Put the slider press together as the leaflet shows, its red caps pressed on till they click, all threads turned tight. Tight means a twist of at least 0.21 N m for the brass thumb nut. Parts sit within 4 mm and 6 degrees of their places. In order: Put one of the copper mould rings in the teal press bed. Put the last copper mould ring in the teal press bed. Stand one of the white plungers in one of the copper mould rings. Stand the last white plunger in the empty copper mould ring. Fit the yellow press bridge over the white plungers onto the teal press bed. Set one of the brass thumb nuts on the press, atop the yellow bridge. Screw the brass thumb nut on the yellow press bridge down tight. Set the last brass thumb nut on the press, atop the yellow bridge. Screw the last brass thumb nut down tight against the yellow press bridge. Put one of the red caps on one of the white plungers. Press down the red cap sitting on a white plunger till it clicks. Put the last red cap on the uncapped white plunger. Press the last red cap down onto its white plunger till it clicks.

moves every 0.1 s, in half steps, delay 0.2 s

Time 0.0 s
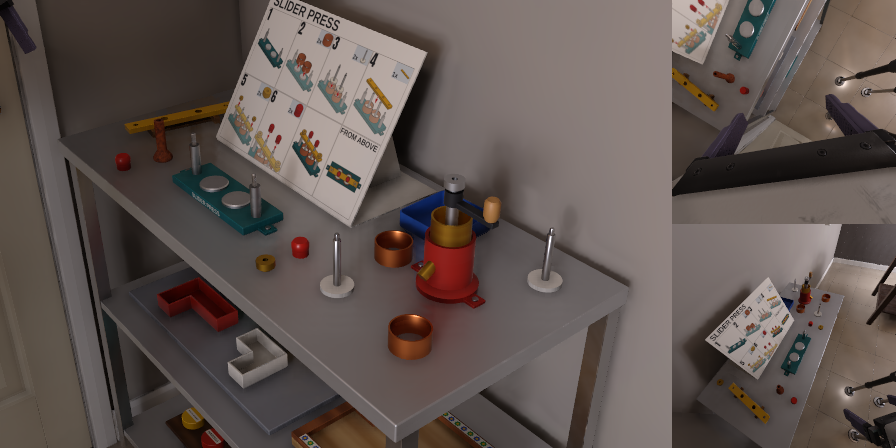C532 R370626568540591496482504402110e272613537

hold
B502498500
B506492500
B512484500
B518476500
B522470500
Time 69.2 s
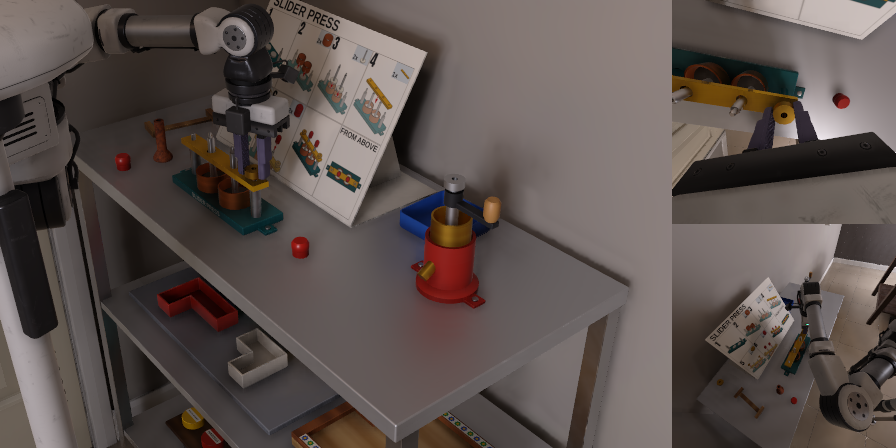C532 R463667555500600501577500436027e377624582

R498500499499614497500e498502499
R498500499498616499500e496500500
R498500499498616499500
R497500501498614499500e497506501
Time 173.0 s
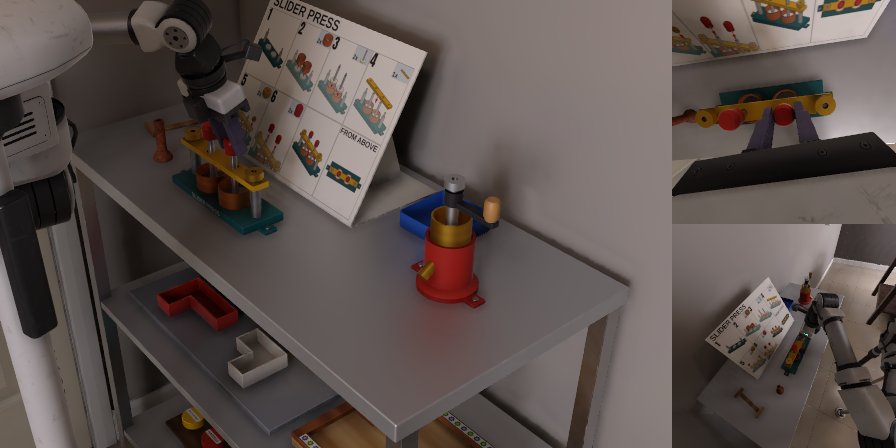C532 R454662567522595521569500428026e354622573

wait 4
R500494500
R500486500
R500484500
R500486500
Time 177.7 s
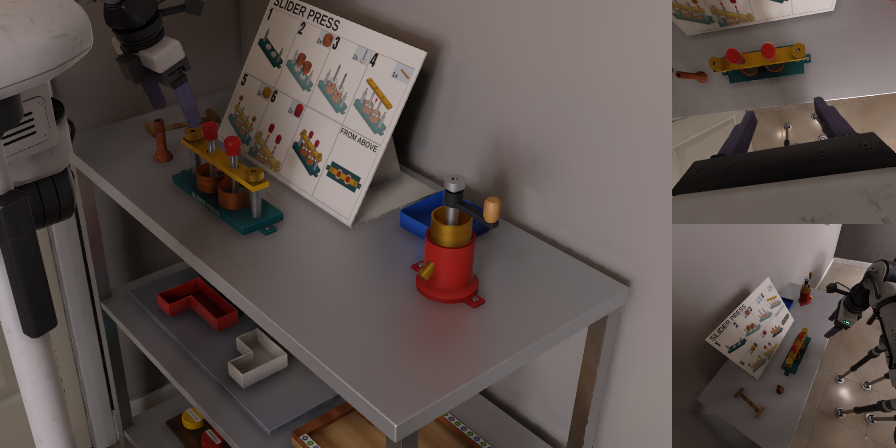C532 R437637546522595521569500428080e344612563

hold
hold
hold
hold
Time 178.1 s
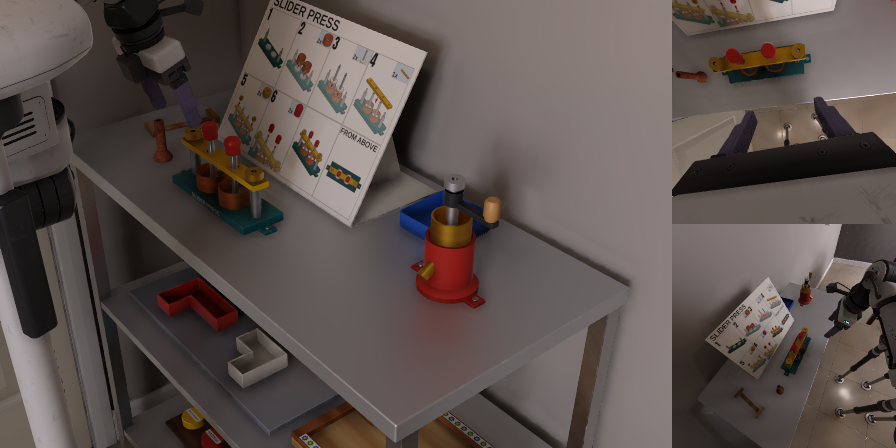C532 R437637546522595521569500428080e344612563

done
